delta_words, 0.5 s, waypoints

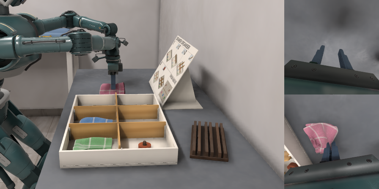R -129 469 1497, 1 100 -3, -9 3 100, 3. L -164 435 1741, 0 100 1, 11 1 -99, 43. Base. Camera 1321, 1 32 95, 100 -2 0

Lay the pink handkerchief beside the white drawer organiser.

R left 6 up 139 near 63 tipaway 1 close 3 L right 0 B500500500
